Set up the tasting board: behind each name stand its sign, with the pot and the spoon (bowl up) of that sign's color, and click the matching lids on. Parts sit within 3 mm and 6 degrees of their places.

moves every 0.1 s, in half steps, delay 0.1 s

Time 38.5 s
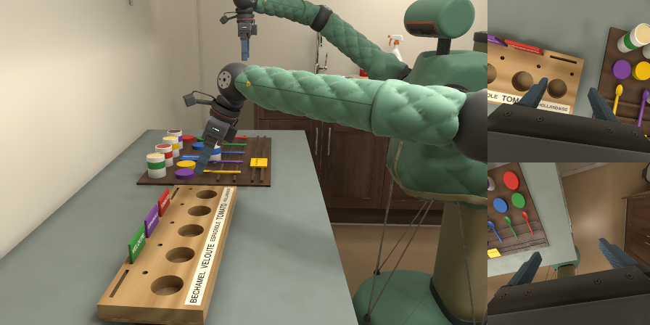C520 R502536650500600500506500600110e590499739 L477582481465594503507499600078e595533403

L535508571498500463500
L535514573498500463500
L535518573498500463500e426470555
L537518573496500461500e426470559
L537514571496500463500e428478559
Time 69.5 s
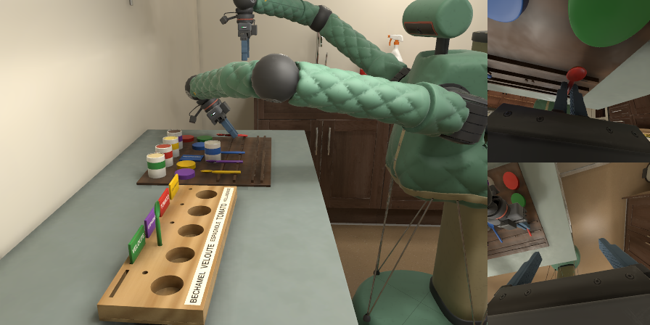C520 R502536650500600500506500600110e590499739 L493598601559581496506500600007e524532496

L489454431502502523500e525464445
L487460415504502527500e532466428
L483470402505502531500
L482476398503504531500
L480478398503504529500e542488416
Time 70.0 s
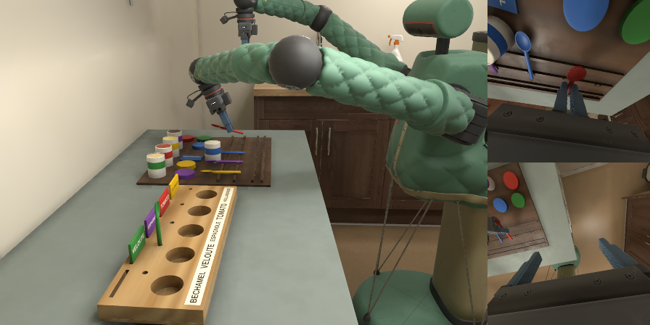C520 R502536650500600500506500600110e590499739 L488588577535594499509498600007e535520470

L480478398505502529500e549488413
L482478396505502531500e551496411
L483478394503502531500e553504413
L481478394503502531500e556508416
L481476394503502531500e560512417
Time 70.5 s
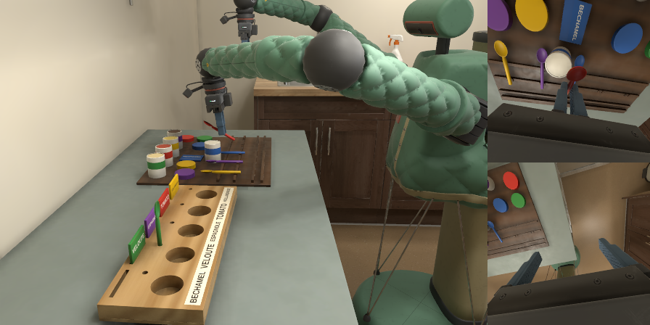C520 R502536650500600500506500600110e590499739 L483583549507600502512497599007e552518444

L481476394505502531500e562518419
L480476396505504531500e563522421
L480476396503504531500e565526425
L482474398503502531500e566530430
L482474396505502531500e568536432
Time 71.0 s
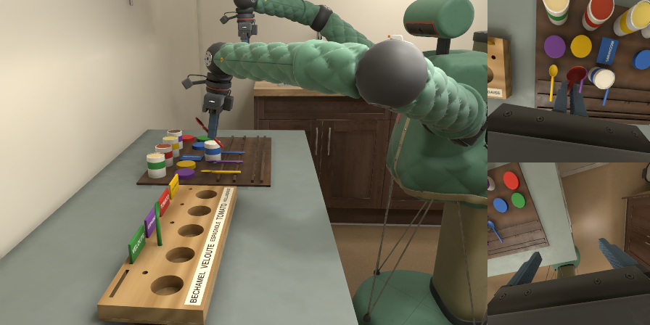C520 R502536650500600500506500600110e590499739 L477577523481598506516497599007e568521425

L482474398505502531500e567538438
L480474396503502531500e568542440
L482484400503502531500e566548446
L481494402505502531500e567550450
L483508404505502531500
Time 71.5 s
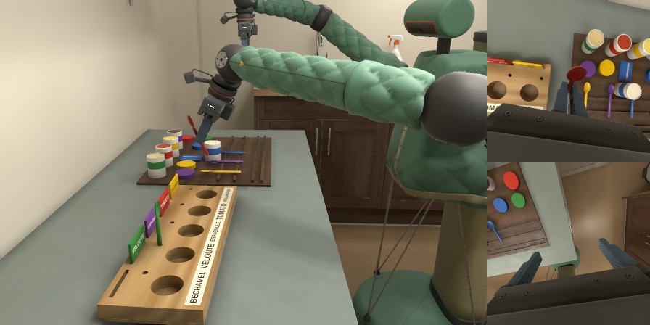C520 R502536650500600500506500600110e590499739 L471573492452587512519497598007e594535403

L485520406503502531500
L485530406503502531500
L484532408505502531500
L485532415503502529500
L489530427502502525500
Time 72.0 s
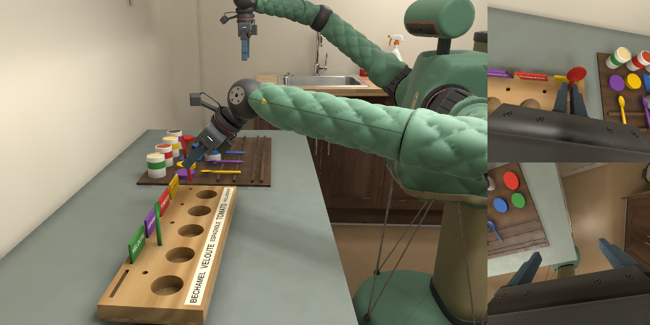C520 R502536650500600500506500600110e590499739 L467580468431571516521499598007e610550394

L492526446503502519500
L495518467502502512500
L499510484501500506500
L501504496
hold
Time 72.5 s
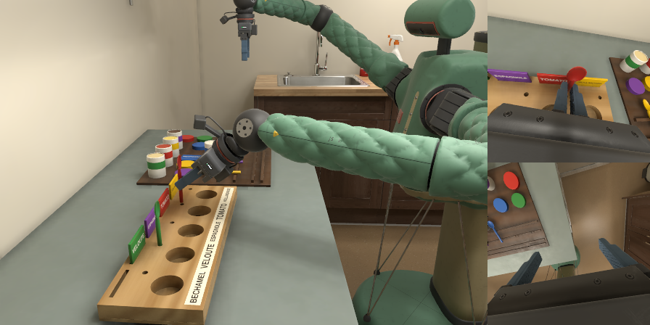C520 R502536650500600500506500600110e590499739 L465587457423561518523500597007e620557391

hold
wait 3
L501496504
L501496506e487488504
L503496507
hold
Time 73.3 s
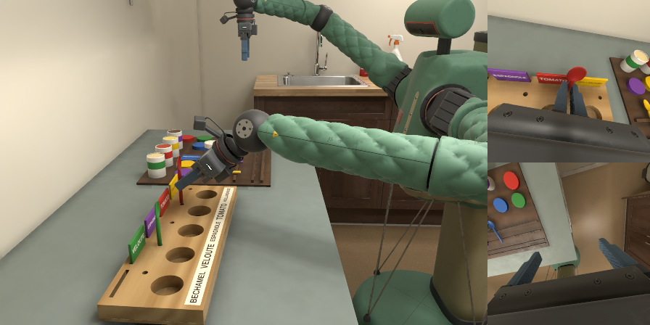C520 R502536650500600500506500600110e590499739 L465587458423562518523500597007e620556391

hold
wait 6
L502498502
L502500502
L502502500
L502504500
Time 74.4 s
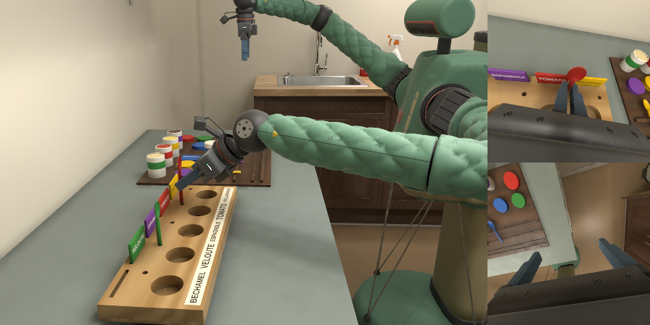C520 R502536650500600500506500600110e590499739 L465587458423562518523500597007e620556391

L502504502
L504504503
hold
hold
L502496502
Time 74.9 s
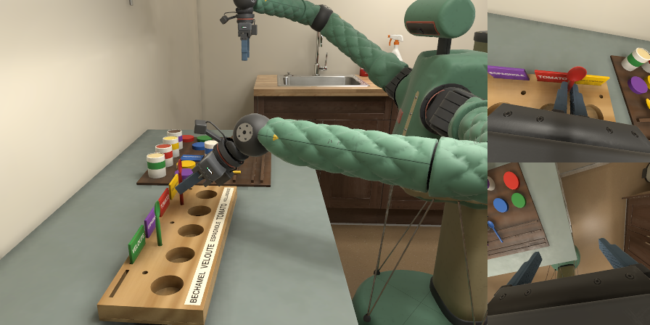C520 R502536650500600500506500600110e590499739 L465589458423562518523500597007e620557391

hold
hold
hold
hold
hold
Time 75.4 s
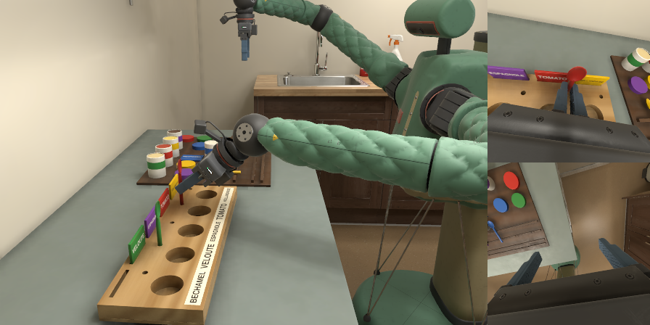C520 R502536650500600500506500600110e590499739 L465589458423562518523500597007e620557391

hold
hold
hold
hold
hold
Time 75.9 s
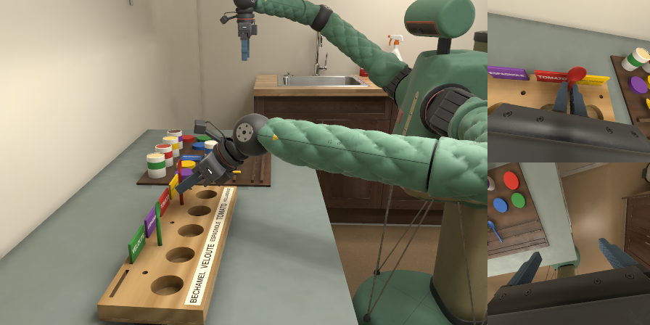C520 R502536650500600500506500600110e590499739 L465589458423562518523500597007e620557391

hold
hold
hold
L502504500
L502512502
L502516502
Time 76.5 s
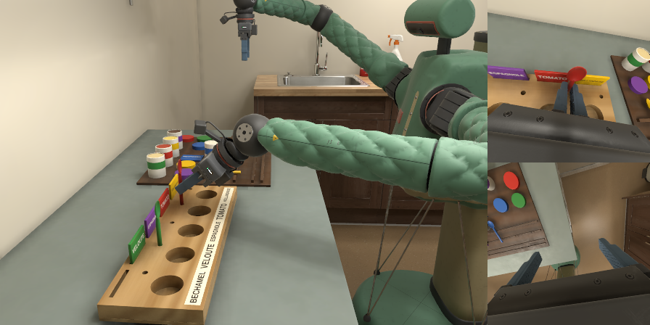C520 R502536650500600500506500600110e590499739 L465590458423562518523500597007e620557391

L502514502
L502510502
L504504503500500500517
hold
L502498500
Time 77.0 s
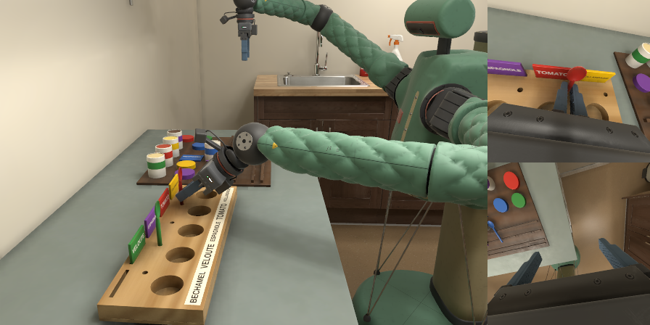C520 R502536650500600500506500600110e590499739 L465594458423562518523500597007e620558391

hold
L504496503
L508492501
L514486500
L524480502498500498500
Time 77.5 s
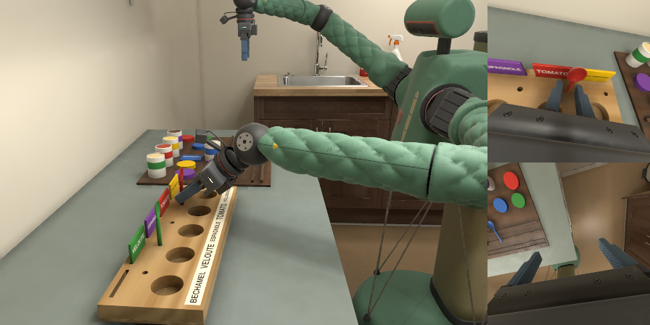C520 R502536650500600500506500600110e590499739 L466593458423562518523500597024e621558390

L532474503499500494500
L539474510498498488500
L541476523497498479500
L539482535497498471500
L538486543496498465504
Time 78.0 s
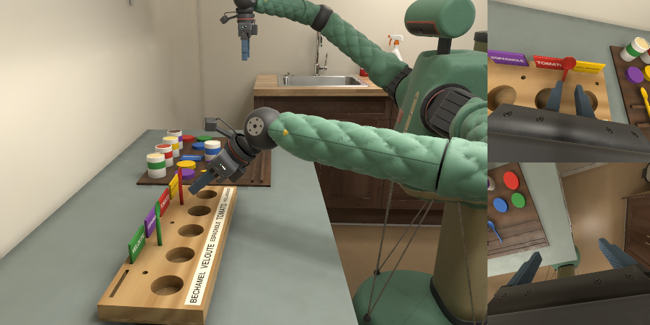C520 R502536650500600500506500600110e590499739 L474589460429569516522499598024e623558390

L537488545494498465500e446460518
L539488547494496463500
L535488544494496463500
L531490546494498463500
L523494548494498463500
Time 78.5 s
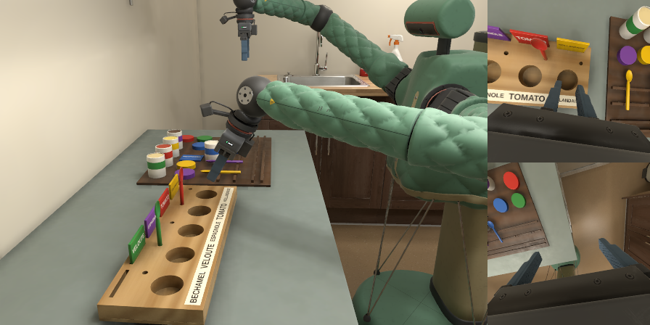C520 R502536650500600500506500600110e590499739 L484586473459591510518497598028e608547395

L512500551494496463500
L504504551494496463500e411450548
L498506550496496465500e412452553
L496504552496496463500
L498506552494498463500
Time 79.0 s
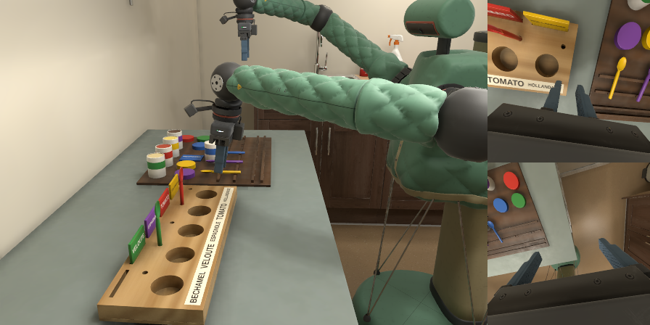C520 R502536650500600500506500600110e590499739 L486587485489599505514496599028e592537404

L497506554494498463500
L496506552496496465500
L498508552496496465500e416482569
L498508552494498465500e419484572
L500506553494498463500e419492576
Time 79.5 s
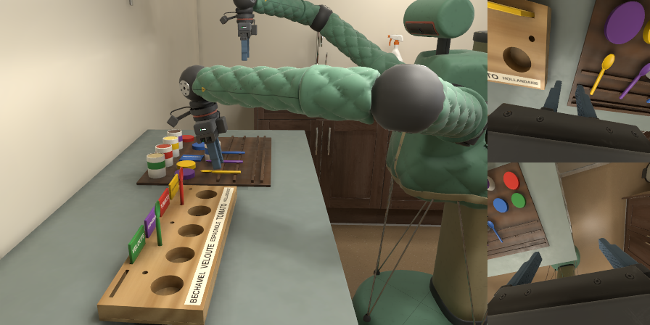C520 R502536650500600500506500600110e590499739 L484590500527596500509497600028e567529423

L498506552496496463500e421500576
L498508550495496467500
L499510544495498471500
L499508534496498475500
L500508524499498482500
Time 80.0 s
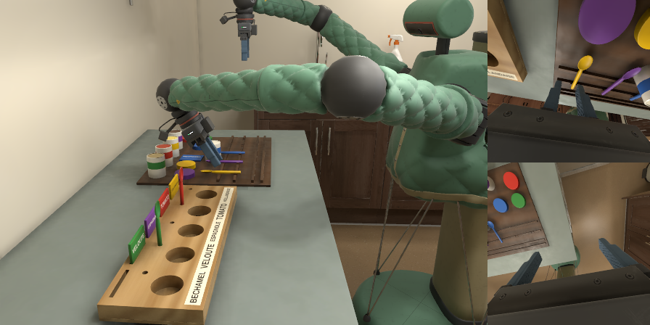C520 R502536650500600500506500600110e590499739 L483593512554584497506499600028e554529437

L502506512499500492500
L503504505498500498500
hold
hold
hold
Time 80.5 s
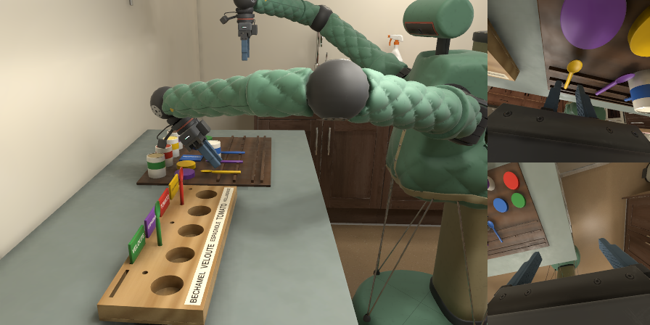C520 R502536650500600500506500600110e590499739 L483595516561579496506500600028e549530441

hold
hold
L502498498
hold
L502498498
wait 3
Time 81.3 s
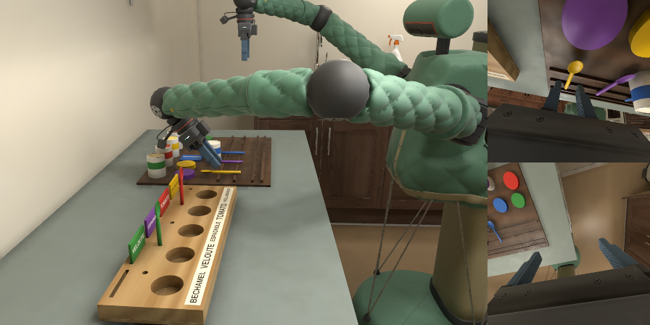C520 R502536650500600500506500600110e590499739 L483595515561579496506500600028e549531441

L508506499
L516516499
L521520497
L521520497
L516516499e493508505
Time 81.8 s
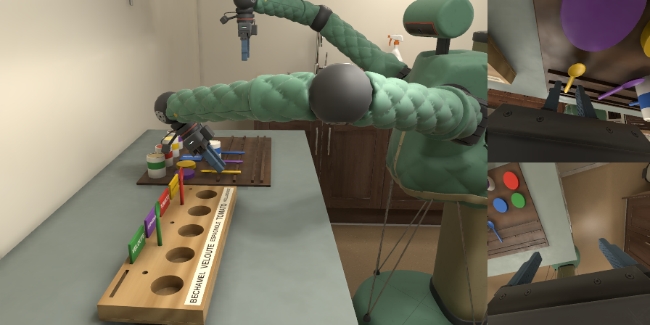C520 R502536650500600500506500600110e590499739 L486599515561579496506500600028e550532439

L512510500500502500500
L508504501
L506502501
hold
hold
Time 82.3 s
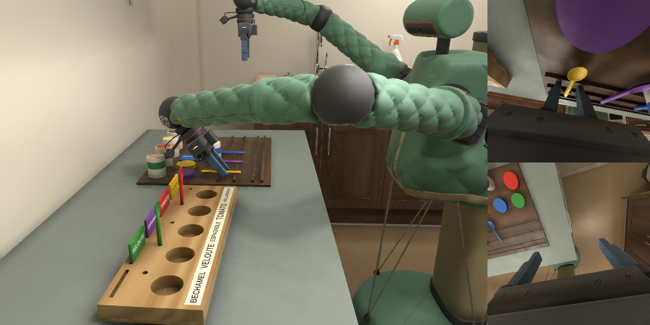C520 R502536650500600500506500600110e590499739 L488602515561579496506500600028e551533438

L502498500500500500472
hold
hold
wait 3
L502496498
L502492498
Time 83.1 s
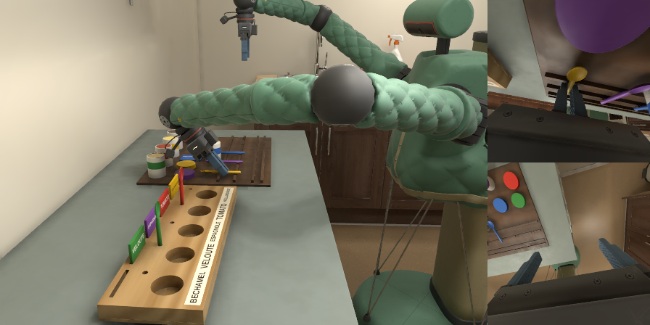C520 R502536650500600500506500600110e590499739 L488602515561579496506500600007e551533438

L502488498502500502500
L499482494501500506500
L496478489502500512500
L493474483503502521500
L490474476503502529500
